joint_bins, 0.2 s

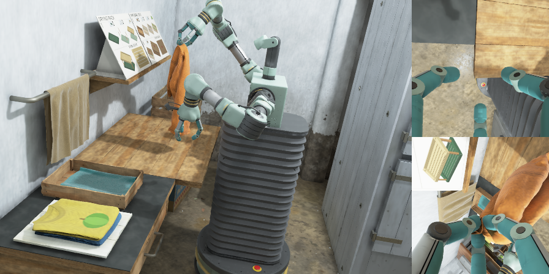R joints 134 10 -76 83 -112 105 57, 465 84 1357, 56 34 -76, -83 24 -50, 3, tips 0 -6 146, 7 7 147, -12 4 145. L joints 120 88 -99 118 -113 119 -64, 345 424 1029, 10 -20 -97, 55 -80 22, 59, tips 0 38 146, 32 -19 147, -32 -19 147. Torso joints 329. Base. Camera 106 1920 1593, 9 -93 -35, -98 -14 11

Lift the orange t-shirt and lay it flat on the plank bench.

127 124 126 123 133 125 101 55 128 128 128 128 128 128 128 128 128 128 128 128 128 128 128 128 106 128 128 128 128 128 128 128 128 128 128 128 128 128
